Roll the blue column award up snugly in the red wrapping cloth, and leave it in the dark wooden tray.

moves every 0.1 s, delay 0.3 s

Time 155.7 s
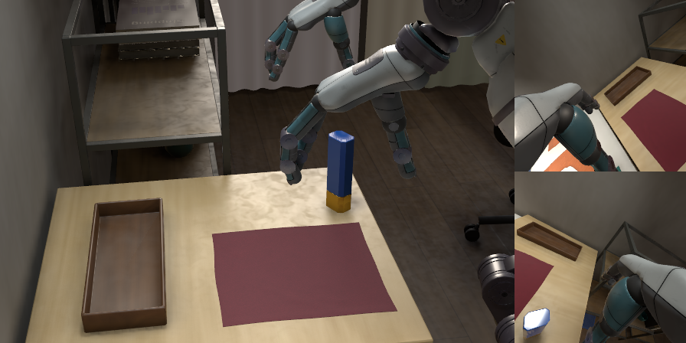C530 R519628571500600500400500507119t521486652i530630654m506630655e552584684 L524612455499600501600501494119t521514652i530370654m506370654e626623396

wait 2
R500501500
Re500498500 L500501500e500500500
Re501497500 Le501500501
Re501495501 Le501500501
Re501495501 Le501500501
Re501494501 Le501501501
Re501494501 Le501500501
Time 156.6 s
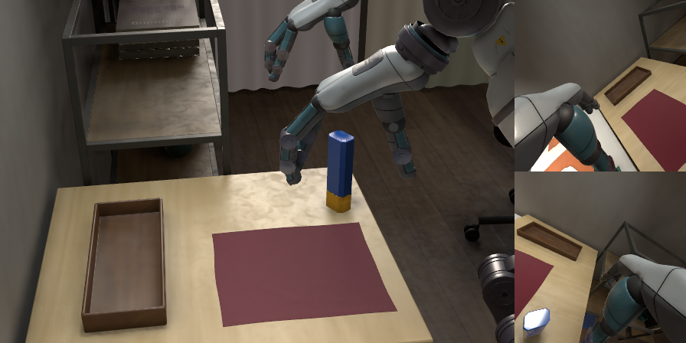C530 R519628571500600500400500507119t521486652i530630654m506630655e552582684 L524612455499600501600501494119t521514652i530370654m506370654e626623396

Re501493501 Le501500502
R500501500e501492501 Le502500502
Re501490500 L500501500e502500503
Re501491500 Le502501503
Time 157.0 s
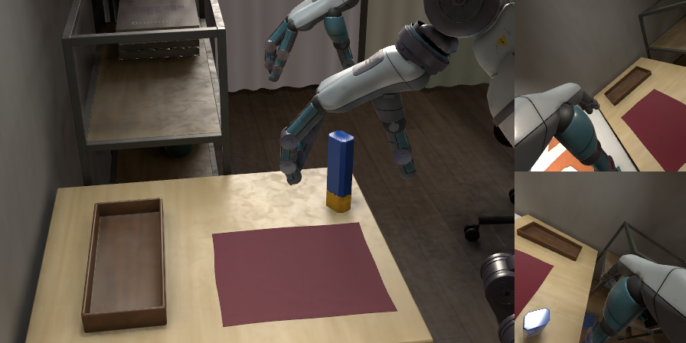C530 R519628571500600500400500507119t521486652i530630654m506630655e552580684 L524612455499600501600501494119t521514652i530370654m506370654e626623397

Re501490500 Le502500503
Re501491501 Le502500503
Re501491500 Le503499504
Re501490500 Le503499504
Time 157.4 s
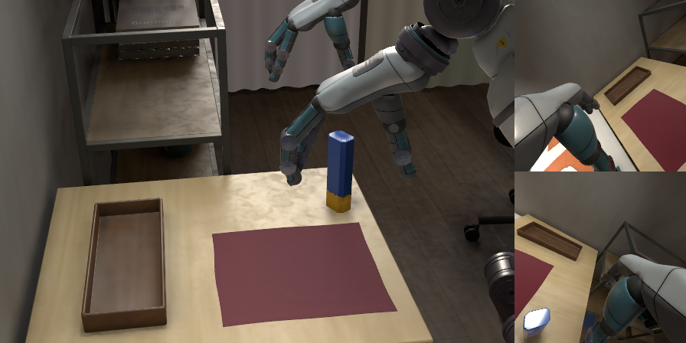C530 R519628571500600501400500507119t521486652i530630654m506630655e553576684 L524612455499600501600501494119t521514652i530370654m506370654e627623398

R500501500e501490500 Le504499504
Re501490500 Le504499505
Re501489500 L501500500e505498505
Re502488500 L501501500e505498505
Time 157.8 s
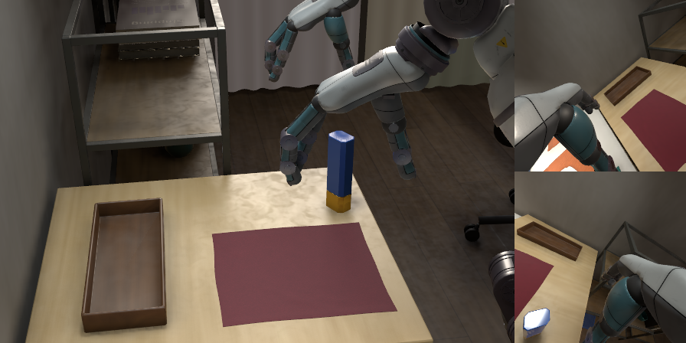C530 R519628571500600500400500507119t521486652i530630654m506630655e553572684 L524612455499600501600501494119t521514652i530370654m506370654e628622399

Re502490500 Le505498505
Re502489499 Le505497505
Re502489499 Le505496506
Re502488499 Le506496506
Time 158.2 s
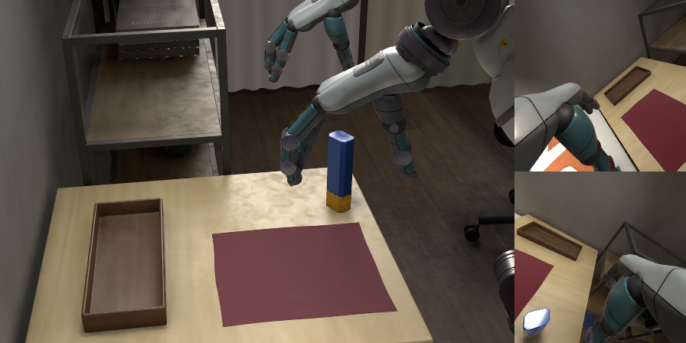C530 R519628571500600500400500506119t521486652i530630654m506630655e554568684 L524613455499600501600501494119t521514652i530370654m506370654e631622401

R500501500e503488499 Le506495506
Re503488499 Le507495506
Re503487498 Le507494507
Re504485498 Le508493507
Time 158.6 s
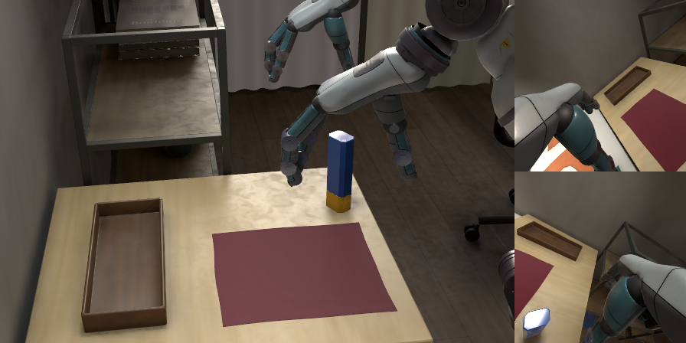C530 R519628571500600500400500507119t521486652i530630654m506630655e555563684 L524613455499600501600501494119t521514652i530370654m506370654e633620403

Re505485498 Le509493507
Re505485498 L501500501e509492507
Re506484497 Le509492507
R500499500e507483496 Le509491508
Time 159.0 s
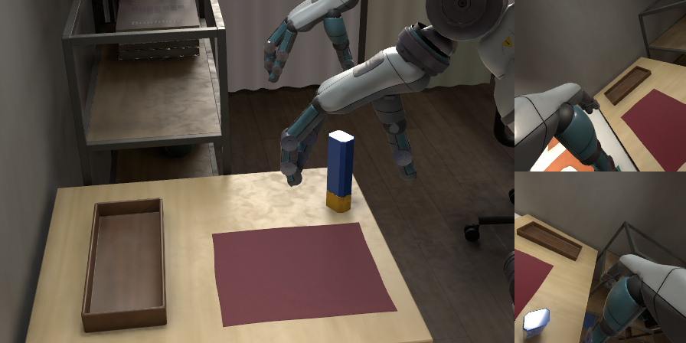C530 R519628571500600501400500506119t521486652i530630654m506630655e556557683 L524612455499600501600501494119t521514652i530370654m506370654e636618406

Re508482496 Le509491508
Re507484496 Le508492507
Re506488497 Le506494505
R500500500e505491498 L500500500e505495504
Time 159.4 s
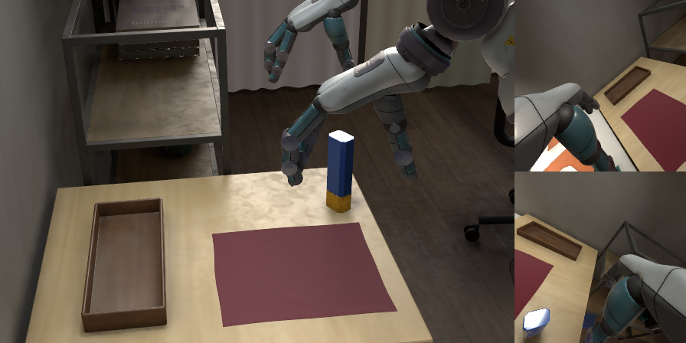C530 R519628571500600501400500506119t521486652i530630654m506630655e559550682 L524612455499600501600501494119t521514652i530370654m506370654e640614409

Re505492498 L500498500e503495503
R500497500 L500497500e503496502
Le502497501
R500498500
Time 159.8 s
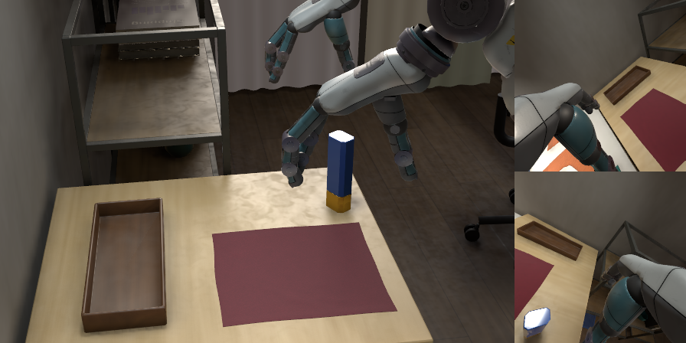C530 R519628571500600500400500506119t521486652i530630654m506630655e561546680 L524612455499600501600501494119t521514652i530370654m506370654e642612411

hold
hold
R500498500
hold
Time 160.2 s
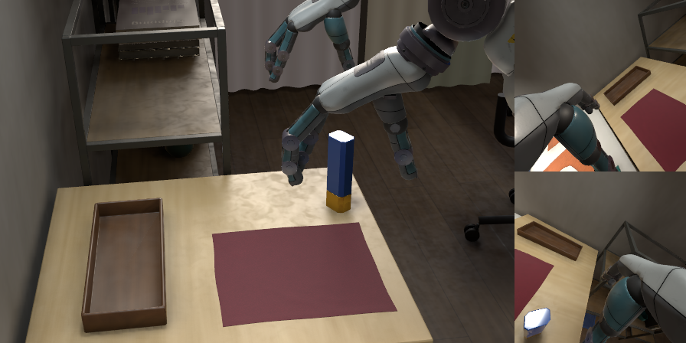C530 R519628571500600500400500506119t521486652i530630654m506630655e562545680 L524612455499600501600501494119t521514652i530370654m506370654e643611411

hold
L504503507503498501500t500499500i500501500m500501500
L507507515507496502500t500496501i500504501m500504500
L511513526511494503500t500493501i500507501m500508500
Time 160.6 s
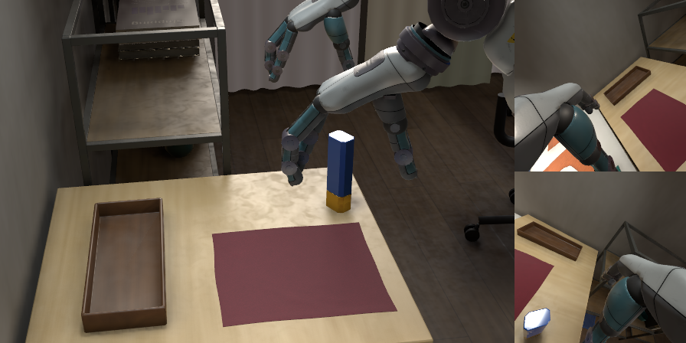C530 R519628571500600500400500506119t521486652i530630654m506630655e562545680 L524612455499600501600501494119t521514652i530370654m506370654e643611411

L514515532514493505500t500491501i500509501m500510500
L516518536516491505500t500490500i500510500m500510500
L516518537517491505500t500490500i500510500m500510500
L515518536516491505500t500490500i500510500m500511500
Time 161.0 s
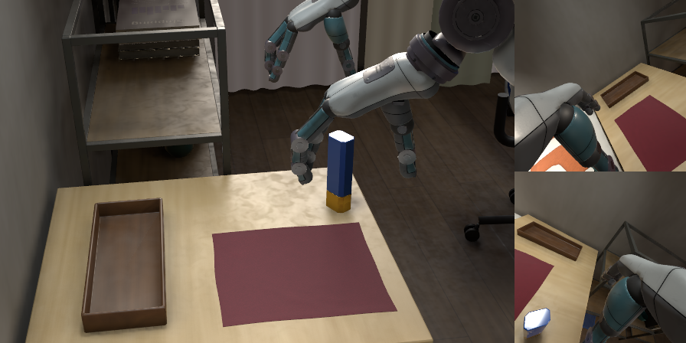C530 R519628571500600500400500506119t521486652i530630654m506630655e562545680 L528618466494598517600506503104t522504653i530380655m506379654e648622418

L516519537516491505500t500490500i500510500m500511500
L516519537516491505500t500489500i500510500m500511500e532541549
L516519537517491505500t500497500i500501500m500501500e534539554
L516519537517492505500t500488500i500506500m500503500e536536557
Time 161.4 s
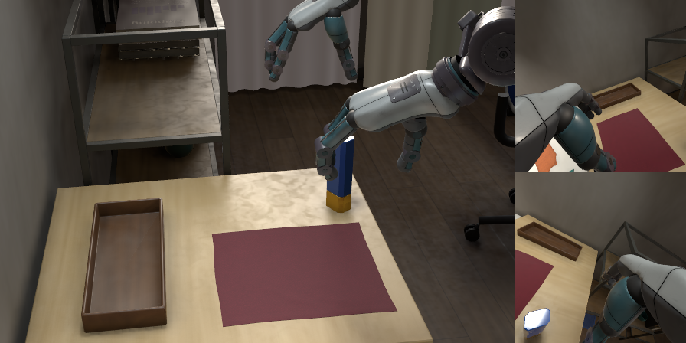C530 R519628571500600500400500506119t521486652i530630654m506630655e562545680 L535625482484591537598510518078t522492653i530394655m506393654e659639433

L516521537516492505500t500499500i500502500m500503500
L516520538516491505500t500498500i500504500m500505500
L516520538516491505500t500493499i500505499m500504499
L517521538516491504500t499500500i500501500m500501500
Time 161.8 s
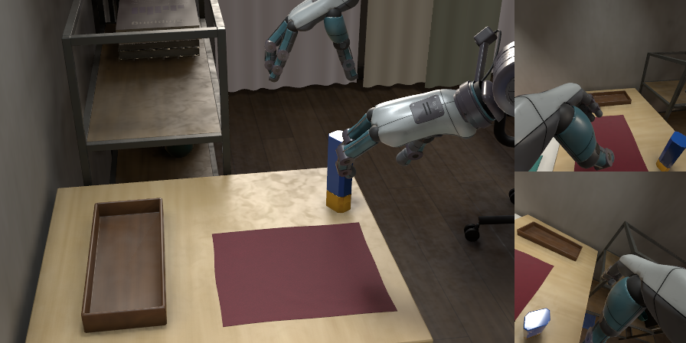C530 R519628571500600500400500506119t521486652i530630654m506630655e562545680 L540631495474581553595511530065t522483653i530399655m506397654e674654455

L516521538516491505500t500501500i500499500e548506560
L513523538517491505500e549497544
L510527537516491505500e546490529
L502535534516492504500e536490517
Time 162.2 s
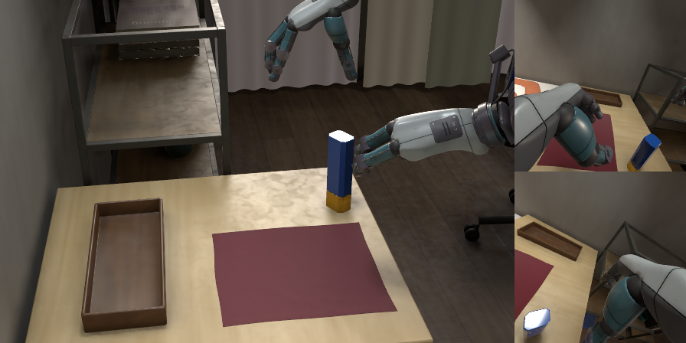C530 R519628571500600500400500506119t521486652i530630654m506630655e562545680 L546640513460563566589508546063t521483653i530400655m506400654e692661481

L495540530515492504500e523492508
L491537524512494504500e511496502
L491529517508496503500e503499501
L494515509e499500500
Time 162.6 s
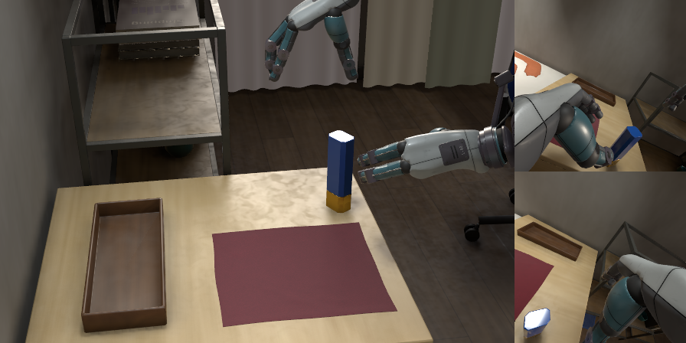C530 R519627571500600500400500506119t521486652i530630654m506630655e562544680 L547651525450547573583502556064t522484653i530400655m506400654e707658490

L498506503501499500500e499500500
hold
L500500499
hold
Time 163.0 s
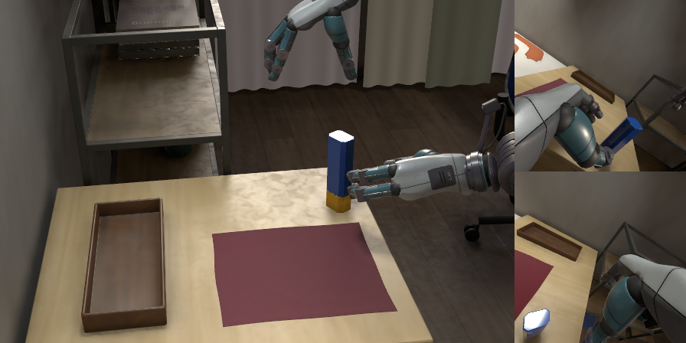C530 R519627571500600500400500506119t521486652i530630654m506630655e562545680 L544658530446541574581500559064t522484653i530400655m506400654e708657490

hold
L493503506e493503500
L487506512500499500500e486506500
L481509519e479508499
L481512522e478509498
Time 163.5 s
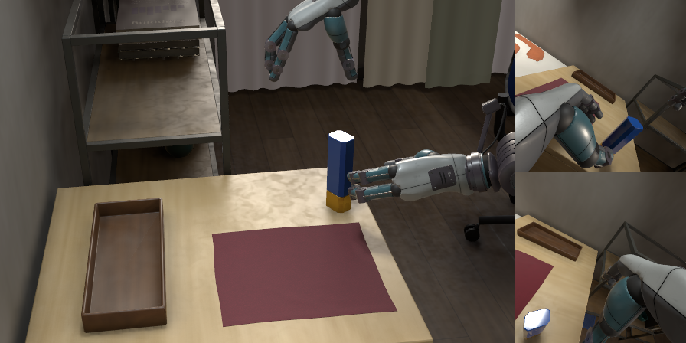C530 R519628571500600500400500506119t521486652i530630654m506630655e562545680 L544658529446541574581500559064t522484653i530400655m506400654e707658490

L481511522e478508498
L484511520e480507499
L486509518e482506498
L489509515e485505497
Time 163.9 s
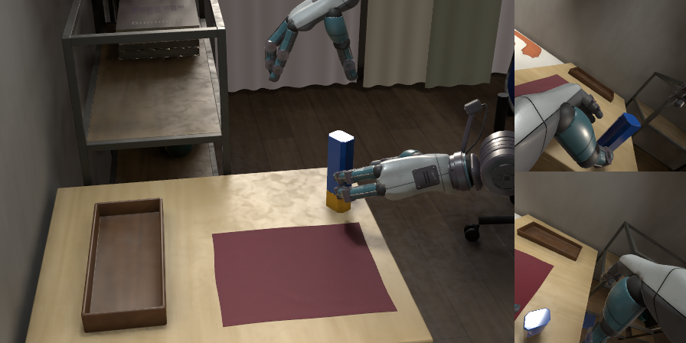C530 R519628571500600500400500506119t521486652i530630654m506630655e562545680 L537662537446541573580500560064t522484653i530400655m506400654e698661490

L493506509e491503497
L497501504e496501499
Le500500499
Lt500498500i500502500m500502500
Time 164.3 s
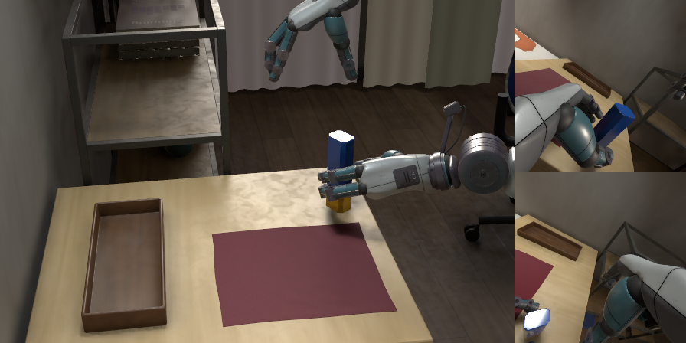C530 R519628571500600500400500506119t521486652i530630654m506630655e562545680 L532666544446541573580500560064t522484653i530400655m506400654e692663489

Lt500495500i500505500m500505500
Lt500491500i500508500m500508500
Lt500490500i500510500m500510500
Lt500490500i500511500m500511500
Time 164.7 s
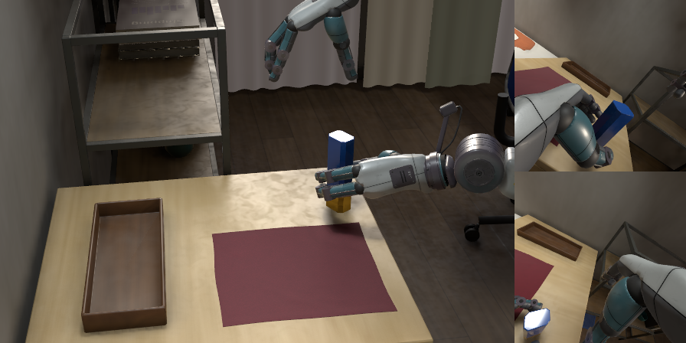C530 R519628571500600500400500506119t521486652i530630654m506630655e562545680 L531666544446541573580500560062t522483653i530401655m506401654e692663489

Lt500490500i500511500m500511500
Lt500491500i500511500m500511500
Lt500503500i500506500m500505500
Lt500497499i500503499m500501499
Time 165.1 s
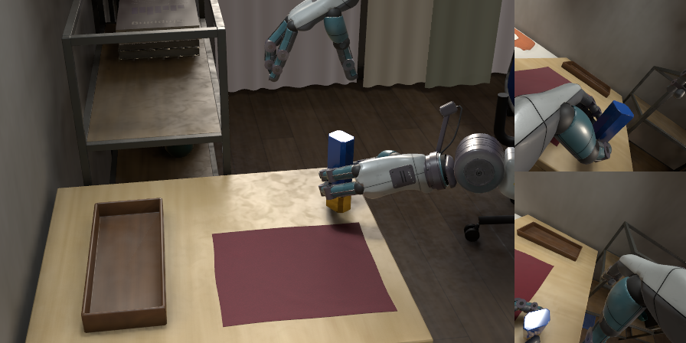C530 R519628571500600500400500506119t521486652i530630654m506630655e562545680 L531666544446541573580500560038t522471653i530413655m506413655e692663489

Lt501486496i500507497m500502498
Lt502476494i500511496m500504498
Lt502476494i500513496m500506498
Lt502477494i500515496m500508498
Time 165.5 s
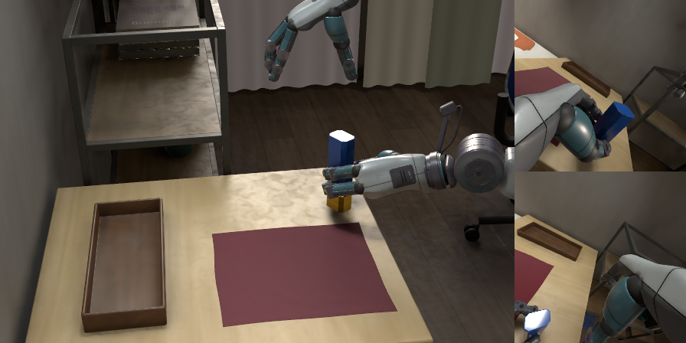C530 R519628571500600500400500506119t521486652i530630654m506630655e562545680 L531666544446541573580500560031t522470653i530419655m506418654e692663489

Lt502477494
L500499500m500508497
L500493500e497499493
L500485499e496499491
L499480499e495500493
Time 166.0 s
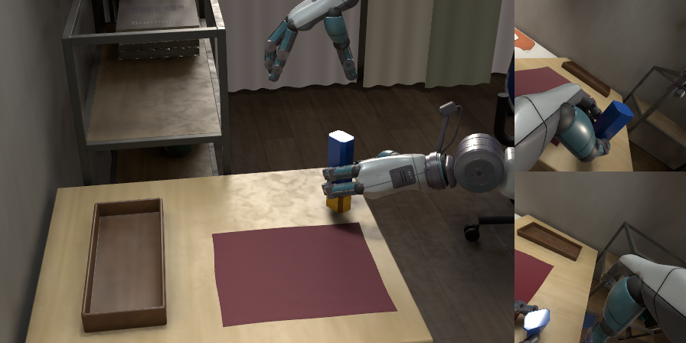C530 R519628571500600500400500506119t521486652i530630654m506630655e562545680 L531666544446541573580500560029t521468653i530419655m506418654e692663489

L500481500e496500497
L500488500e498500498
L500494500e499500499
Le500501499
